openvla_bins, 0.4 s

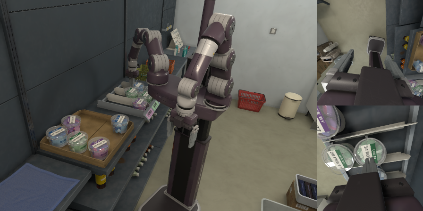R -211 -163 1828, -9 87 48, -95 -21 21, 3. L 87 132 936, -8 87 49, -79 -36 50, 94. Base. Camera 905, 9 -87 -49

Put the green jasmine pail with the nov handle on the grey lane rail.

128 131 129 128 128 128 0 128 128 128 128 128 128 255 128 128 128
